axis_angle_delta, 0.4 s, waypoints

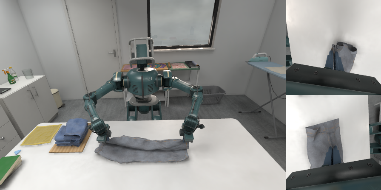R 504 -245 102, -41 1 -91, -91 9 41, 3. L 532 269 104, -30 0 -95, 95 -4 -30, 5. Base. Camera 1217 28 803, -89 -2 -46, -1 100 -4

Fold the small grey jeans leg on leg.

right position: 0.1 0.0 0.0; rotation: -0.60 -0.80 0.01 0.1; gripper: 0.4
left position: -0.3 0.0 -0.1; rotation: -0.05 -0.92 0.38 0.1
base: 0.0 0.0 0.0
